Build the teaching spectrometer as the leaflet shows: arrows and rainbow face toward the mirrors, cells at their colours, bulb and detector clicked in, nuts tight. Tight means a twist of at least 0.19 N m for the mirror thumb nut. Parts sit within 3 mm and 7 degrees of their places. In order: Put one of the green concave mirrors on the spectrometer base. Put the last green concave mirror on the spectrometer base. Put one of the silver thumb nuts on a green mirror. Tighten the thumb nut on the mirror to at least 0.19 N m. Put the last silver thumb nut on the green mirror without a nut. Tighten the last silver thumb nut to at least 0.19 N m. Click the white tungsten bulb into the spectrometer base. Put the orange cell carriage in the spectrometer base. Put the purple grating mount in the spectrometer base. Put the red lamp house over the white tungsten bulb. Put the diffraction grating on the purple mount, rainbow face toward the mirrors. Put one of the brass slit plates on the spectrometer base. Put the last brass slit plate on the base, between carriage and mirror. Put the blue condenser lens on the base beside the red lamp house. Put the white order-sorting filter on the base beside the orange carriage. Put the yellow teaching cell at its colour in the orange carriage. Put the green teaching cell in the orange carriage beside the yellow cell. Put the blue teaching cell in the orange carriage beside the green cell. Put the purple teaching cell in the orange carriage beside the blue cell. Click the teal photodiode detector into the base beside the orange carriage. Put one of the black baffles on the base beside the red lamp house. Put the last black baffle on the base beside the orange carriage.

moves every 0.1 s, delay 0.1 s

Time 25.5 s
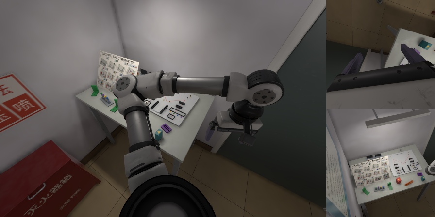C546 R557598306500600500400500507110e473562331 E505546

hold
B502502501
B508507503
B516513505
B523520508
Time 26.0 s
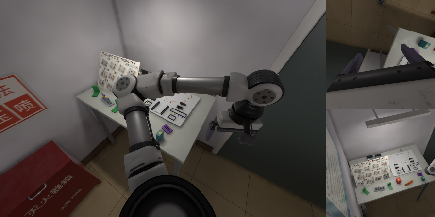C545 R557598306500600501400500507110e473562332 E505546

B530526511
B536532513
B541536514
B544538516
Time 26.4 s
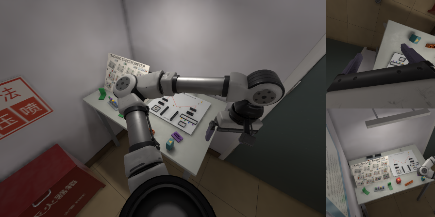C546 R557598306500600501400500507110e473562331 E505546

B546540517
B547541517
B547541516
B545539516
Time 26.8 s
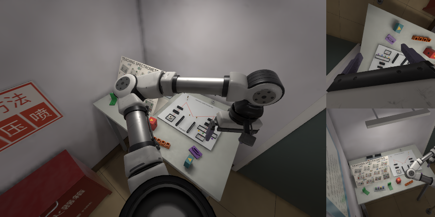C546 R557598306500600500400500507110e473562331 E505546

B541536515
B537533513
B532528511
B526522510
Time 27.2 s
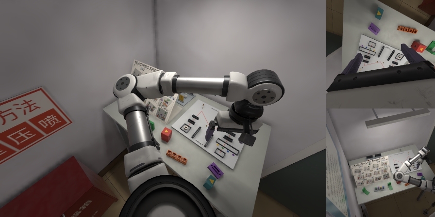C546 R557598306500600500400500507110e474562331 E505546

B518516507
B511510504
B506504502
B510503505
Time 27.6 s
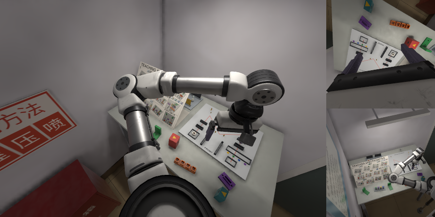C546 R557598306500600500400500507110e474562331 E505546

B522506511
B537512518
B548516523
B555519527
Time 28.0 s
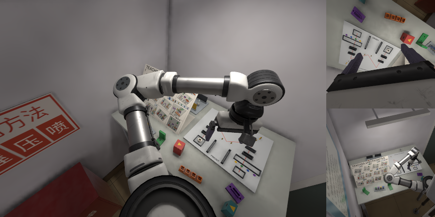C546 R557598306500600501400500507110e473562331 E505546

B556519528
B554518527
B548516523
B538512518
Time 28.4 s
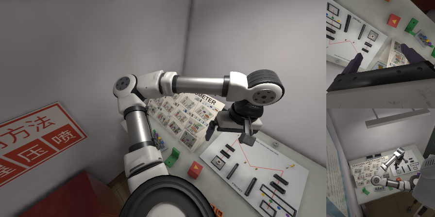C546 R557598306500600500400500507110e473562331 E505546

B524508512
B510503506
hold
hold
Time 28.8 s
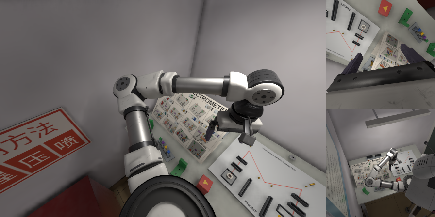C546 R557598306500600500400500507110e473562331 E505546

hold
hold
hold
hold
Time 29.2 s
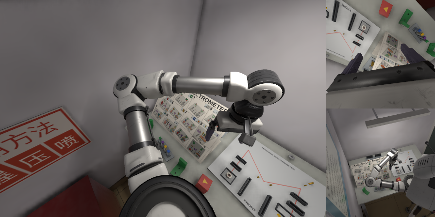C546 R557598306500600500400500507110e473562331 E505546

E499500
E485504
E458511
E423519
E392527
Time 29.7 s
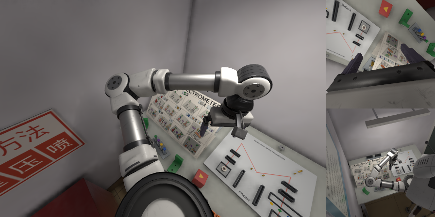C548 R545598313500600500400500492110e459561326 E496548

E371532
E365534
E374532
E398526
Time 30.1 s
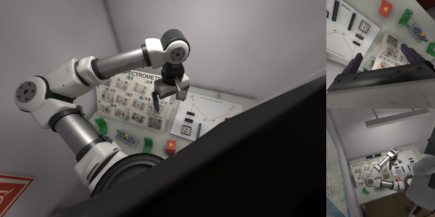C556 R495595326500600500419500441110e415558291 E464556

E433517
hold
hold
hold
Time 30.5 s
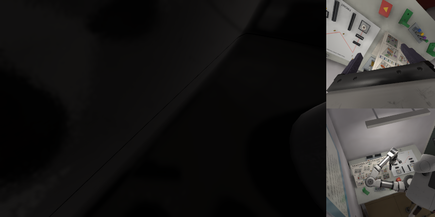C559 R474594323500600500435500424110e404557271 E451559

hold
hold
hold
R497507493499502499460e497497488
R493515486498506497460e494499476
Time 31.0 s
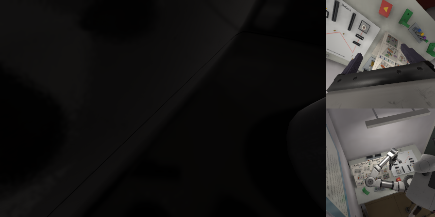C559 R473595321500600499434500424110e403557268 E451559

R489522479495512495460e491509471
R487526474492517493500e491515469
R486530470490521492461e492519469
R485531468488522492500e494512470
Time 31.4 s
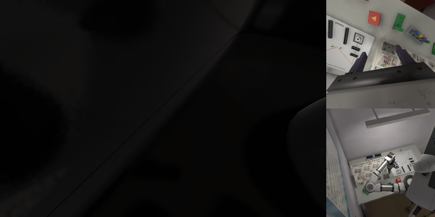C559 R468606311508599488418500442067e400563255 E451559

R484532467487523493500e497507476
R484532468487523494500e499501482
R485531471488521496500e500496489
R486528476489518497500e501491496
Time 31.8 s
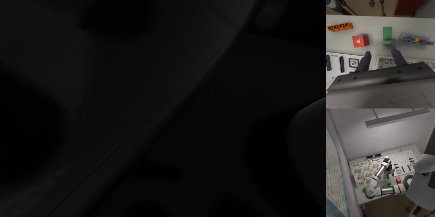C559 R461620297510594466404500472057e399564247 E451559

R490524484493512499500e501494500
R495519492497506500500e500501501
R498511496
R499504498499501500500
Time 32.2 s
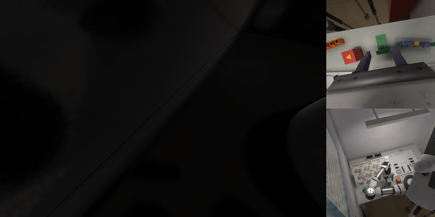C559 R458628292507591459401500484057e399563246 E451559

R500501500
hold
hold
hold
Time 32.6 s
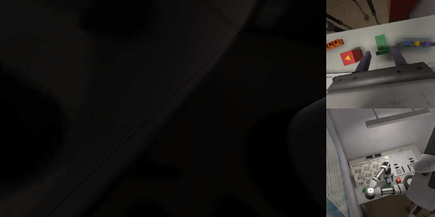C559 R458629292507591458401500484057e399563247 E451559

R499509501500499500500
R499519502
R499522501
R500519501500500500473
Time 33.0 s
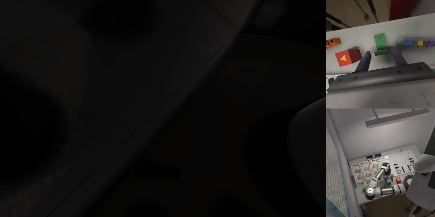C559 R458635292507590458401500483057e399567248 E451559

R500511500
hold
R500500500
hold
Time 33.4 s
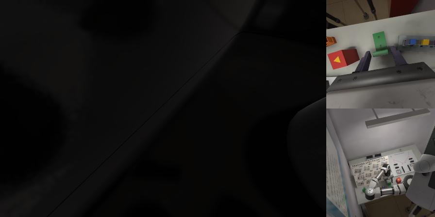C559 R458638293507590458401500483057e398569248 E451559

hold
hold
hold
R500498500
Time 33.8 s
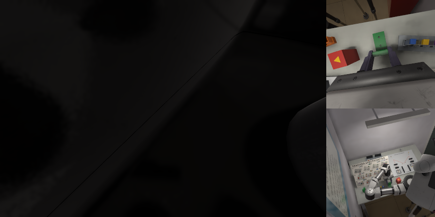C559 R458638293507590458401500483039e398569248 E451559

R501489501500498500500
R502478502500495500500
R507467505500486500500
R512462510500476500500
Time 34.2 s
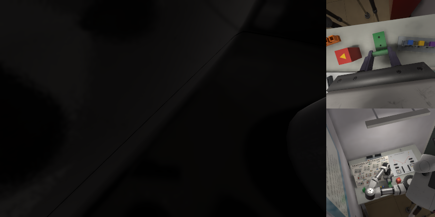C559 R459629294511591459404500473039e399564247 E451559

R519465516500468500500
R524471520500463500500
R528477525500461499500e503482501
R531483529500460499500e504480505
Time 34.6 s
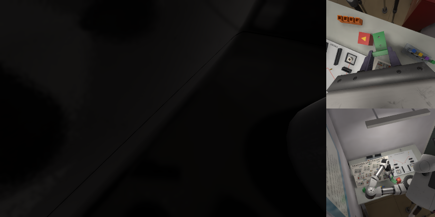C559 R469616302529591471430500429039e400556246 E451559

R532488530500459499500
R532492531500459499500
R532496532500460499500
R532499534500460500500e506481517
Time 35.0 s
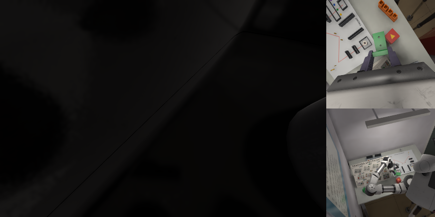C559 R483612316541591492483500402039e403548251 E451559

R529500535501460500500e506489521
R527500536501460499500e503501526
R523500538501460499500e505502531
R520500539500460500500e507505538
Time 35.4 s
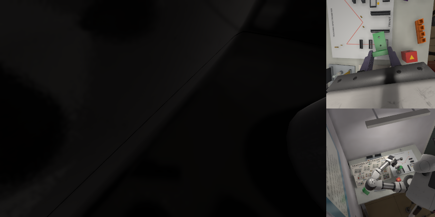C559 R494613331538591517541500409039e405545262 E451559

R516500541500460500500e512500541
R512500543501460500500e515499543
R507500544501460500500e518501544
R503500544501459500500e520504544
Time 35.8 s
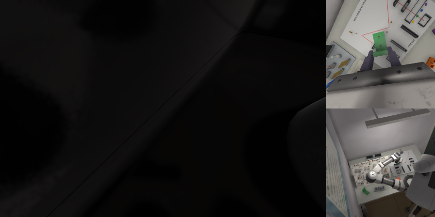C559 R499612349522591535585500448039e411546281 E451559

R498501544501459500500e524500542
R495502543501460500500e525508542
R494506542500460501500e525510541
R493512539500461501500
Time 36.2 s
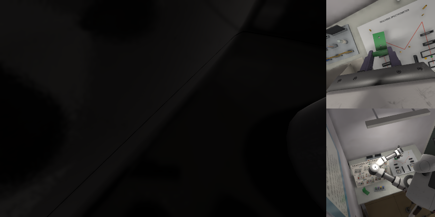C559 R497613368498591542600500505039e421549299 E451559

R494520534501466501500
R496527527501473501500
R497527516501484501500
R498522507501493500500
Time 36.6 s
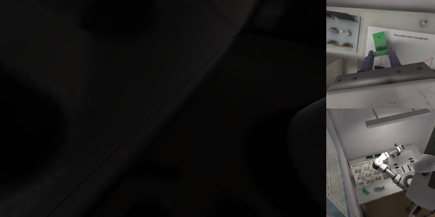C559 R495623379481591538590500544039e431552311 E451559

R499513502500498500500
hold
R500502500
R500501500
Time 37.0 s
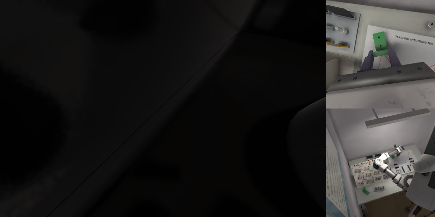C559 R495627380481591538589500545039e431554312 E451559

hold
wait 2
R500501500
R501503501501500501500
R502505501
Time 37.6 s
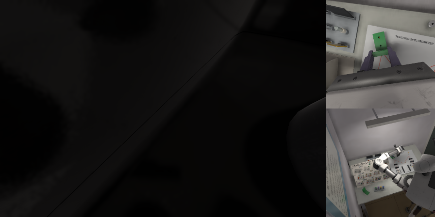C559 R495627380480590538589500545039e432555312 E451559

R501505500
R500505500
R500505500
R500505500
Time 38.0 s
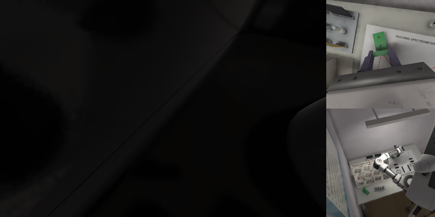C559 R496630380480590538589501545039e432556313 E451559

R500506500
R500506500
R500506500
R500505500
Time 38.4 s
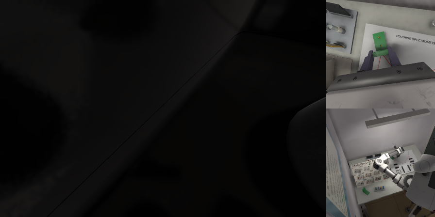C559 R496632380480590538589500545039e432557313 E451559

R500505500
R500505500
R500506500
R500505499
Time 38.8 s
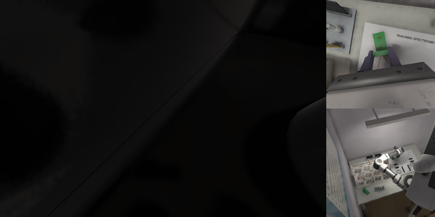C559 R496634380480590539589500545039e432558314 E451559

R500500500
hold
hold
hold
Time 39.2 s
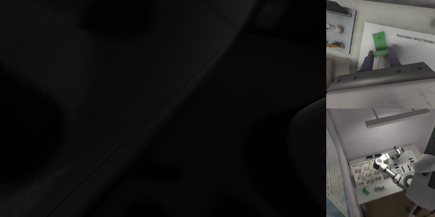C559 R496634380480590538589500545039e432558314 E451559

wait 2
E503499
E521492
E551481
E580469
E596463
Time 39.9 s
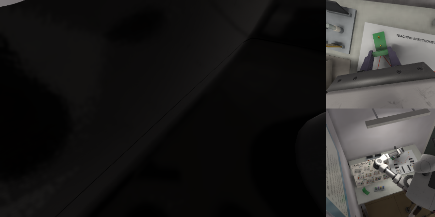C556 R513635379485590540594500534039e443559321 E458556

E591465
E565475
hold
hold
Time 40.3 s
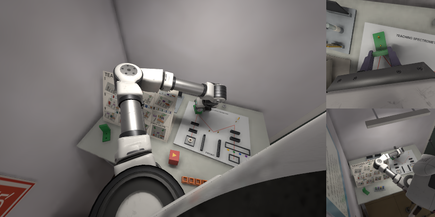C549 R564637364500590543600500499039e477562334 E478549

hold
hold
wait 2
R500500500500500500511
R500500499
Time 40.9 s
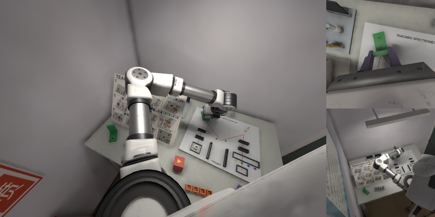C548 R568637362501590543600500496039e480562334 E480548

hold
hold
hold
R500492500
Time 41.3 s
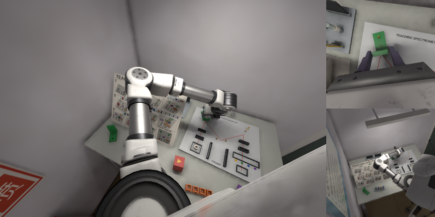C548 R568637362501590543600500496050e480562334 E480548

R500481500
R500467499500501500500
R499456497500503500507
R496449490499510500500
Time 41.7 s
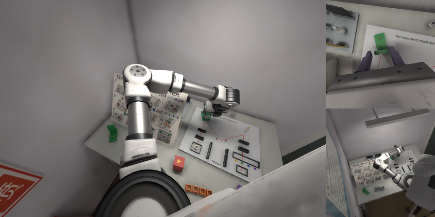C548 R568627361502590543600500495050e478555332 E480548

R492447480497518500500
R486454467496524501500
R481465455495528502500
R476479448495531502500
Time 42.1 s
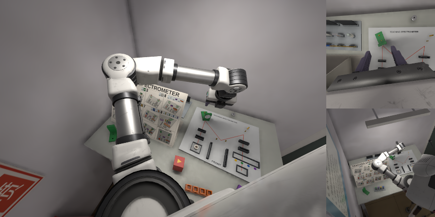C548 R563606350513592538594501467057e464547325 E480548

R471491445496532502500
R460499452496532503500e449522479
R449501464496532504500e442531472
R441501479496532504500e440538464
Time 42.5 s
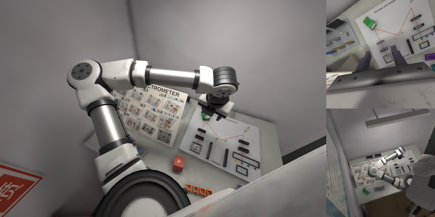C548 R548602329523594524569501428057e441554315 E480548

R437501491496532504500e445541459
R436502500497532505500e454541459
R436502505498532505500
R435502508499532505500
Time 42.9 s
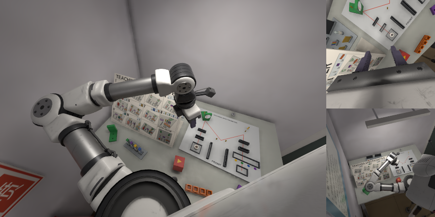C548 R522602326525597508528501404057e421571297 E480548

R434502509499532506500e476521463
R434502510500532506500e479494458
R434502510500532506500e482478457
R433501510501531506500e486472457
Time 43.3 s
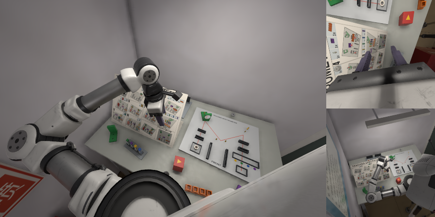C548 R493603329518598498480501402057e411572279 E480548

R434500511502531505500e490469459
R434502511503531505500e493476463
R434505511503532505500e496480468
R435510511504532504500e496495474
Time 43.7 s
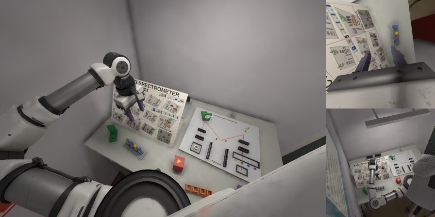C548 R465603333509599494438501422057e408562263 E480548

R437516511504532504500e496500477
R441526511504531504500e496506480
R447535510505529503500e496517485
R460544508504524502500
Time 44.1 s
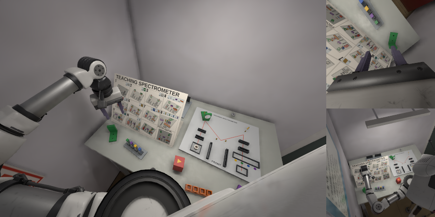C548 R439612337502600497409501458057e407565255 E480548

R472550506503518502500
R485545504502511501500
R494533502
R499519501
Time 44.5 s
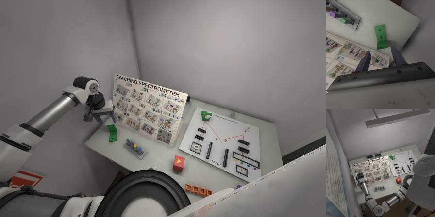C548 R428630339501600500402501480057e406575252 E480548

R500508500
hold
R500501500
hold
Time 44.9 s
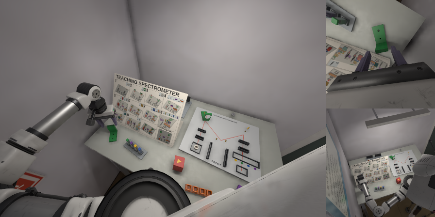C548 R428634339501600500402501480057e406576252 E480548

hold
R499508503500501500500
R498517505
R498520504
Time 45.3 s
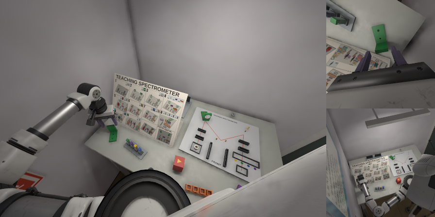C548 R428636340501600500402501481057e406578253 E480548

R499518501500500500473
R500511500
hold
hold
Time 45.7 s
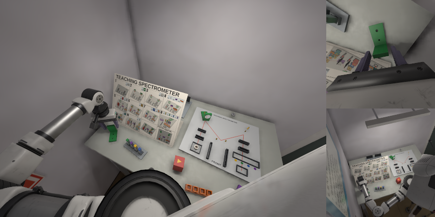C548 R427642341501600500402501481049e406580254 E480548

hold
hold
R500498500
R501488500
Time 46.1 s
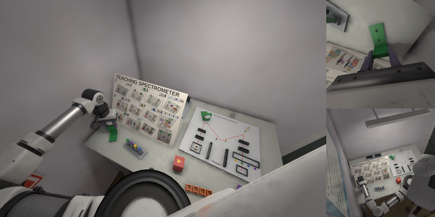C548 R427642341501600500402501481039e406580253 E480548

R502474500500499500500
R507458498500497500500
R514447497500493500500
R525446495500489500500
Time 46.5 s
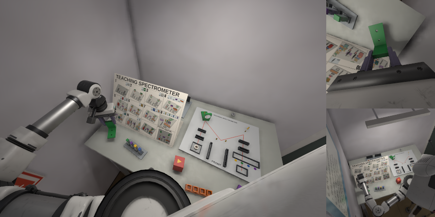C548 R430626340500600501403500476039e406572253 E480548

R536450494500485500500
R545459492500483500500
R552467491499482499500
R557476490499481499500
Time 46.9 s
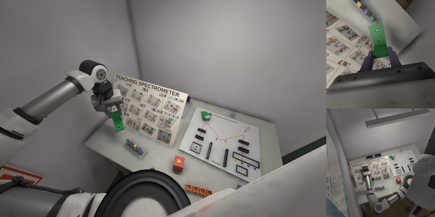C548 R449607337500600501412500453039e408560257 E480548

R561483489500481499500
R563489489500481499500
R563494489500481499500
R563498489499481499500e516483536
